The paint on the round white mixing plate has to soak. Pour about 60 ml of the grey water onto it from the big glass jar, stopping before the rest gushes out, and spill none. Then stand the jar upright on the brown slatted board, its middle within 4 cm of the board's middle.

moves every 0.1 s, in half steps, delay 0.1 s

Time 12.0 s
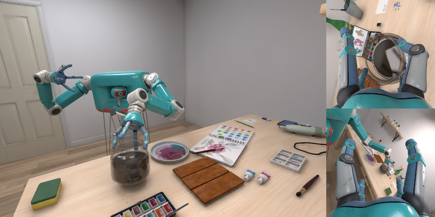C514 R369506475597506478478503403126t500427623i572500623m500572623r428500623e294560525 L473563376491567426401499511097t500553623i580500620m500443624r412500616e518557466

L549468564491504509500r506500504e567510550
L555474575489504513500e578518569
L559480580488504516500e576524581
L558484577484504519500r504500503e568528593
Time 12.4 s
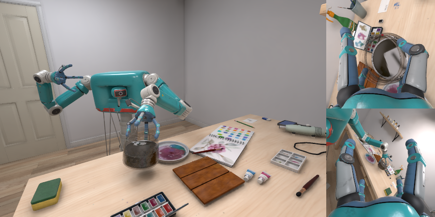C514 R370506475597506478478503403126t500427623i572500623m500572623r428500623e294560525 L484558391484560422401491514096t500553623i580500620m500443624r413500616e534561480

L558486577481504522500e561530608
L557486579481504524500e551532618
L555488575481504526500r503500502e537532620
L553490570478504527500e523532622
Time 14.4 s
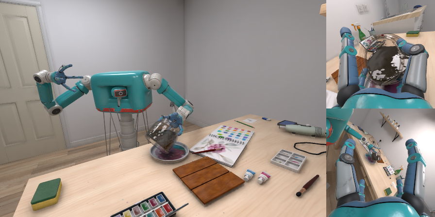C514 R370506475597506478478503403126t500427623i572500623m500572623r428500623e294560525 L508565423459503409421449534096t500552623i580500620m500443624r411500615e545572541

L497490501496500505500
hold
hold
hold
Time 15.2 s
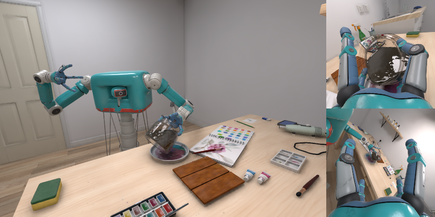C514 R370506475597506478478503403126t500427623i572500623m500572623r428500623e294560525 L508565422459502409422448534096t500552623i580500620m500442624r411500615e545572541

L500492504496504509500
L502494505496504509500e492510503
L500494504496502509500e479522503
L500492504496502509500e471528504
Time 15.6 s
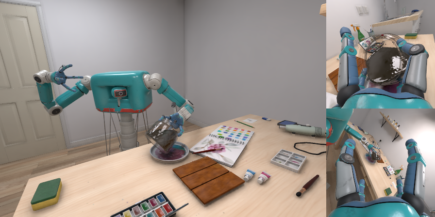C514 R370506475597506478478503403126t500427623i572500623m500572623r428500623e294560525 L509565423457500410425445536096t500552623i581500620m500442624r411500615e545573541

L498490504494502508500e472526502
Le480520499
Le487514498
Le489510499
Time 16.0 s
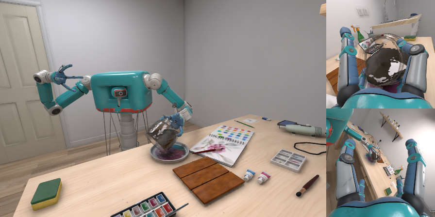C514 R370506475597506478478503403126t500427623i572500623m500572623r428500623e294560525 L509565423456497410426444537096t500552623i581500620m500442624r411500615e542575542

Le489510499
Le489510499
L499490502498500504500e491510500
Le491510500
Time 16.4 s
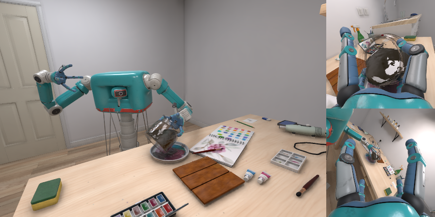C514 R370506475597506478478503403126t500427623i572500623m500572623r428500623e294560525 L509565423456498410427443537096t500552623i581500620m500442624r411500615e542575542

L498490504496500505500e485514499
L498490504495502506500e475522501
L499490502494502508500e471526499
L499490502494500508500e473524500
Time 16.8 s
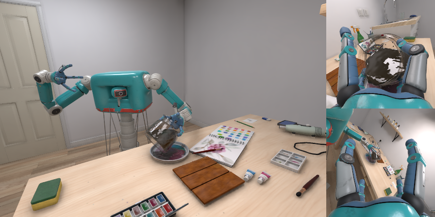C514 R370506475597506478478503403126t500427623i572500623m500572623r428500623e294560525 L510565423456495411428442539096t500552623i581500620m500442624r411500615e540577542

Le478518500
Le485512499
L499490502e489510499
Le491508500
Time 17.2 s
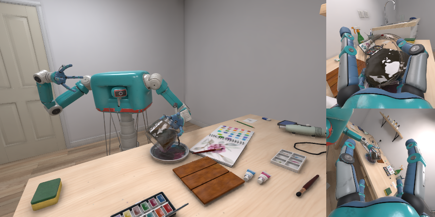C514 R370506475597506478478503403126t500427623i572500623m500572623r428500623e294560525 L510565424456494410429442539096t500552623i581500620m500442624r411500615e538579542

Le491508500
Le491508500
Le489508499
Le494506499
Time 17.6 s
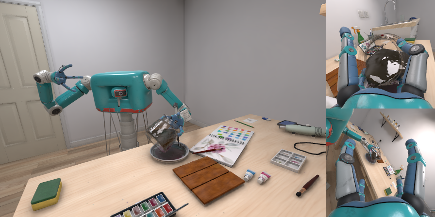C514 R370506475597506478478503403126t500427623i572500623m500572623r428500623e294560525 L510565423456494410429442539096t500552623i581500620m500442624r411500615e538579542

L499490502501500498500e514490498
L502488501505500494500e539464497
L502484501511500487500e569426491
L497480501513500482500e568418484
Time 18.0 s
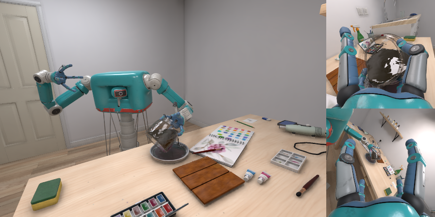C514 R370506475597506478478503403126t500427623i572500623m500572623r428500623e294560525 L510564423455502410425445536096t500552623i581500620m500442624r411500615e549568541

L493474501514502480500e531460482
L494470499516500481500e505496480
L495470496517500479500
L497470496516500477500
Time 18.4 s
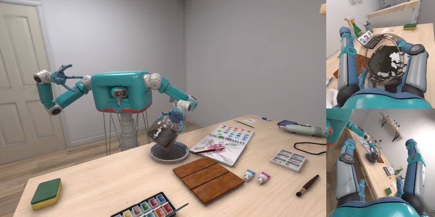C514 R370506475597506478478503403126t500427623i572500623m500572623r428500623e294560525 L508561423457523413416454530096t500552623i581500620m500442624r411500615e554562536

L496472498516500477500
L498472499516500477500
L505476494516498477500
L510480489516494477500
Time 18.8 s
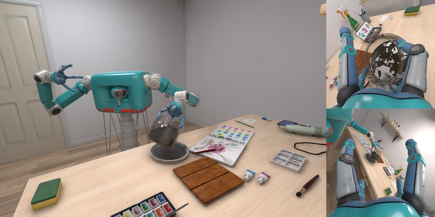C514 R370506475597506478478503403126t500427623i572500623m500572623r428500623e294560525 L508557421463543417408468524096t500552623i581500620m500442624r411500615e558554527

L516486481516492477500
L519488474514490476500
L526492466516488477500
L530496461515486478500
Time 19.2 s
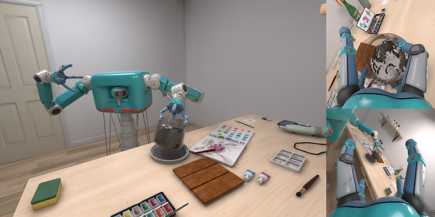C514 R370506475597506478478503403126t500427623i572500623m500572623r428500623e294560525 L512557415479560422402484514096t500552623i581500620m500443624r411500615e561544515

L535496455515482478500
L538496449517482479500
L541494442514480485500
L544494437510478489500
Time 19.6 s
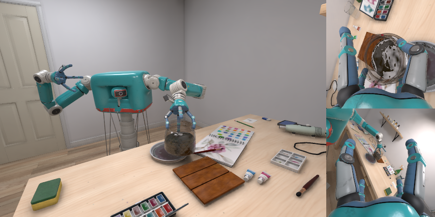C514 R369506475597506478478503403126t500427623i572500623m500572623r428500623e294560525 L521559403499571430400497498096t500553623i581500620m500443624r412500615e559535500

L546492433505478494500e474490439
L547488431502478496500e471498441
L546486433498478499500e466508441
L542488436498478499500e464510445
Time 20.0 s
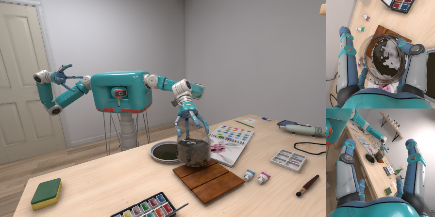C514 R370506475597506478478503403126t500427623i572500623m500572623r428500623e294560525 L533560387514573434402501481096t500553623i581500620m500443624r412500616e552535487

L536494444498480499500e465508449
L528500456498484499500e469506458
L518502471498490499500
L510498485496496500500
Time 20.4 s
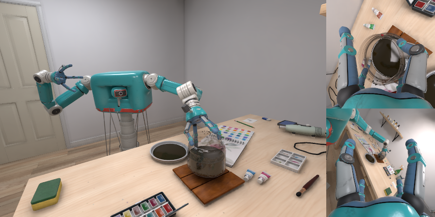C514 R370506475597506478478503403126t500427623i572500623m500572623r428500623e294560525 L540563376522574436405501468096t500553623i582500620m500443624r413500616e546537478

L504492497496498500500
hold
hold
L498488504501500498500
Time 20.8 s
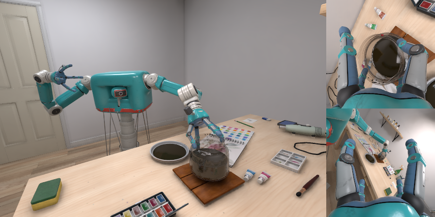C514 R370506475597506478478503403126t500427623i572500623m500572623r428500623e294560525 L541563375522573435405500467096t500553623i582500620m500443624r413500616e545538478

hold
hold
hold
hold
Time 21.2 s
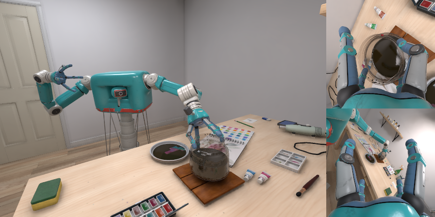C514 R370506475597506478478503403126t500427623i572500623m500572623r428500623e294560525 L541563375523573436405501467096t500553623i582500619m500443624r413500616e545538478

hold
hold
L498496504500500500500
L498506504502500501500
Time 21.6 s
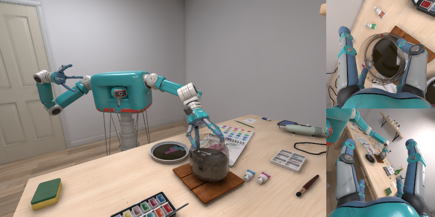C514 R370506475597506478478503403126t500427623i572500623m500572623r428500623e294560525 L541564375523574436405501467096t500553623i582500619m500443624r413500616e545538478

L498512504504500502500
L497512505504500502500
L496506505
L498502504
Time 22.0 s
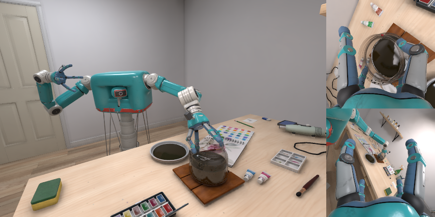C514 R370506475597506478478503403126t500427623i572500623m500572623r428500623e294560525 L540569375522576438405500467096t500553623i582500619m500443624r413500616e544540477

L500498504
L500498504
L500498504
hold
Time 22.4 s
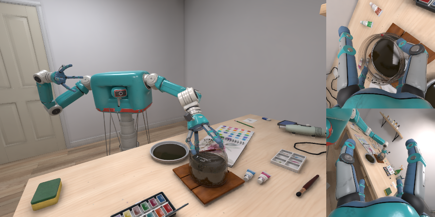C514 R369506475597506478478503403126t500427623i572500623m500572623r428500623e294560525 L540569375522575438405500467096t500553623i582500619m500443624r413500616e544540477

hold
L501504503t500478498i501500499m500534497r501500501
Lt500496500i501500500m500506501r500500501
Lt500501500m500499500
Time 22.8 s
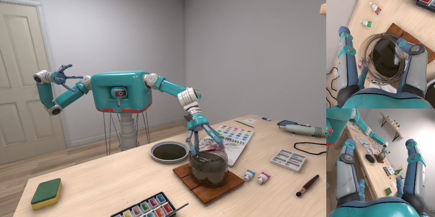C514 R369506475597506478478503403126t500427623i572500623m500572623r428500623e294560525 L540569375522575438405500467098t500554623i581500620m500442624r413500616e543540477

Lt500502500i501500499m500497500
Lt500503500m500497500
Lt500507500i502500499m500494500r498500499
Lt500512499i508500495m500493500r495500496
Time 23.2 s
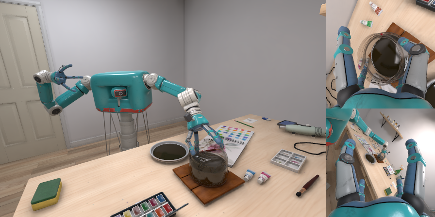C514 R369506475597506478478503403126t500427623i572500623m500572623r428500623e294560525 L540569375522575438406500467106t500558623i583500619m500438624r413500616e544540477

Lt500512499i510500493m500496500r491500493
Lt500507499i509500493m500501499r494500495
Lt500499500i507500494r494500495
L498494504t500503501i503500497m500495500
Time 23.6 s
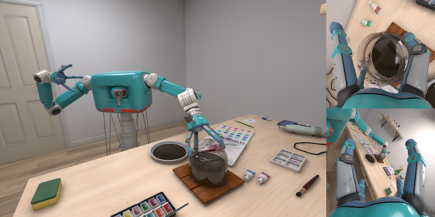C514 R369506475597506478478503403126t500427623i572500623m500572623r428500623e294560525 L540570375522575438406501467119t500568622i592500613m500436623r406500611e543541477

L498488508t500505501i503500497m500492500
L497480514i506500495m500493500
L494470522
L490458531
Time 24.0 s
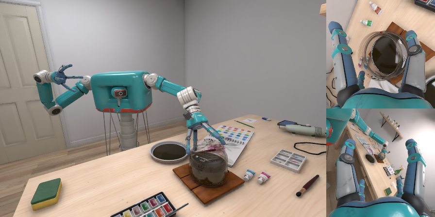C514 R369506475597506478478503403126t500427623i572500623m500572623r428500623e294560525 L539566378522575438405501467126t500573623i594500610m500428623r404500609e545539479

L488446539i502500498
L487438545e525466521
L486432547e526458524
L485434544i502500498
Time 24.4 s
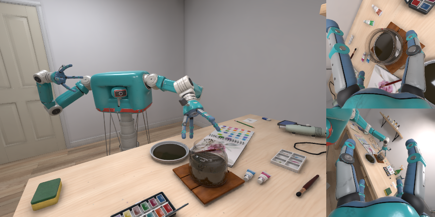C514 R369506475597506478478503403126t500427623i572500623m500572623r428500623e294560525 L536554387522575438405501468126t500573623i594500610m500427623r404500609e551532484

L488440539
L491450531
L494464522
L497480512
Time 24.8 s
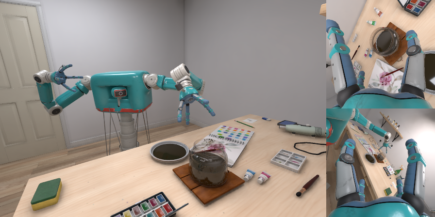C514 R369506475597506478478503403126t500427623i572500623m500572623r428500623e294560525 L534543394522575438405501468126t500573623i595500610m500427623r404500609e554526487

hold
L499496502
hold
hold
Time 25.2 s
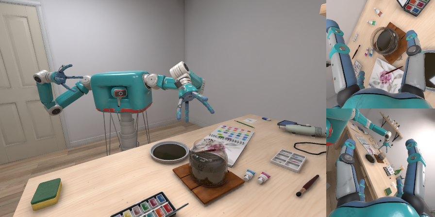C514 R369506475597506478478503403126t500427623i572500623m500572623r428500623e294560525 L533542394522575438405501468126t500573623i595500610m500427623r404500609e554526487

hold
hold
L502500501
hold
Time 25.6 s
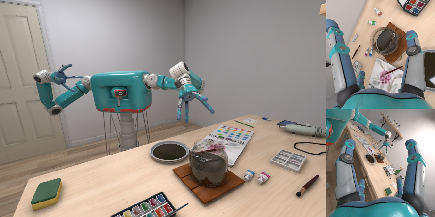C514 R369506475597506478478503403126t500427623i572500623m500572623r428500623e294560525 L533543394522575438405501468126t500573623i595500609m500427623r404500609e554526487

hold
L500498500
hold
hold
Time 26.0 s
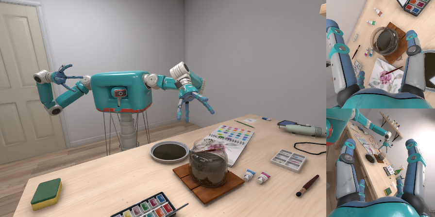C514 R369506475597506478478503403126t500427623i572500623m500572623r428500623e294560525 L534543394522575438405501468126t500573623i595500609m500427623r404500609e554526487

hold
hold
hold
hold
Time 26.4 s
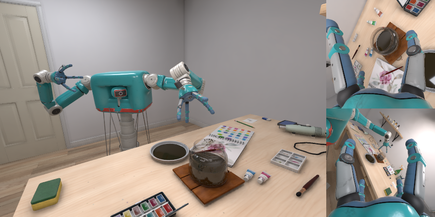C514 R369506475597506478478503403126t500427623i572500623m500572623r428500623e294560525 L534543394522575438405501468126t500573623i595500609m500427623r404500609e554526487

hold
hold
hold
hold
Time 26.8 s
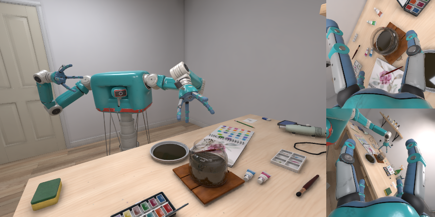C514 R369506475597506478478503403126t500427623i572500623m500572623r428500623e294560525 L534543394522575438405501468126t500573623i596500609m500427623r404500609e554526487

hold
hold
Li501500499
hold
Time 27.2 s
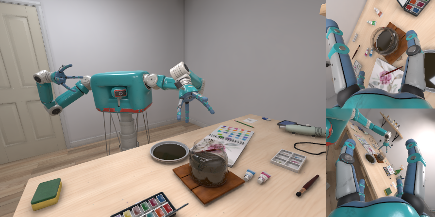C514 R369506475597506478478503403126t500427623i572500623m500572623r428500623e294560525 L534543394522575438405501468126t500573623i596500609m500427623r404500609e554526487

done
